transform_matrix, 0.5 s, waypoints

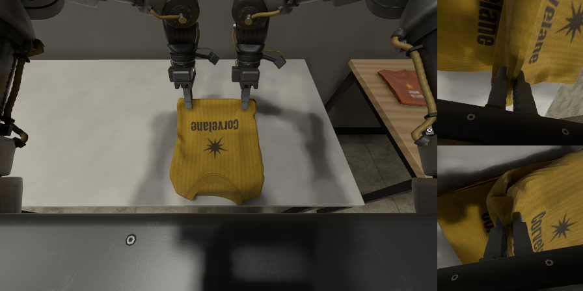R 510 -84 150, -32 0 -95, -95 -1 32, 9. L 510 95 150, -32 0 -95, -95 0 32, 10. Base. Head 0 60. Camera 117 0 562, 50 0 -87, 0 -100 0
right matrix: 0.006 -0.948 -0.319 0.510 -1.000 -0.006 -0.001 -0.084 -0.001 0.319 -0.948 0.150; gripper: 0.009
left matrix: 0.002 -0.948 -0.319 0.510 -1.000 -0.001 -0.004 0.095 0.003 0.319 -0.948 0.150; gripper: 0.010
base: 0.000 0.000 0.000
head: -0.001 1.050

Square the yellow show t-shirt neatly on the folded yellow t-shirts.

right matrix: 0.007 -0.936 -0.351 0.553 -1.000 -0.007 0.000 -0.084 -0.002 0.351 -0.936 0.111; gripper: 0.005
left matrix: 0.001 -0.936 -0.352 0.553 -1.000 0.000 -0.004 0.095 0.004 0.352 -0.936 0.111; gripper: 0.005
